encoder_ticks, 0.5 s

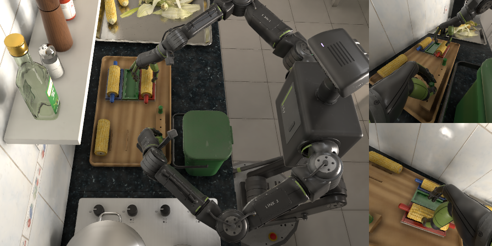R joints 101 52 -109 93 70 -44 59, 606 -246 83, 8 20 -98, 100 -5 7, 53, tips 15 13 124, 23 80 125, 6 81 125, -10 41 64, -22 40 57. L joints 72 31 -69 75 108 -60 2, 533 22 82, -41 -44 -80, -72 69 0, 8, tips 15 -34 124, 23 -56 125, 6 -59 125, -10 -40 61, -21 -40 55. Torso joints 433. Base. Camera 520 642 1227, -6 -51 -86, -100 -1 7
3203,2642,804,3104,2839,1550,2718,53,15,13,124,23,80,125,6,81,125,-10,41,64,-22,40,57,2870,2398,1259,2907,3281,1366,2068,8,15,-34,124,23,-56,125,6,-59,125,-10,-40,61,-21,-40,55,433,0,0,2048

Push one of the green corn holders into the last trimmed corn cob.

3180,2434,815,2969,2793,1558,2810,53,15,12,124,24,80,125,6,81,126,-10,40,66,-22,40,59,2889,2434,1297,2907,3332,1320,2075,0,17,-53,118,22,-47,122,6,-50,121,-10,-41,57,-21,-40,52,434,0,0,2048
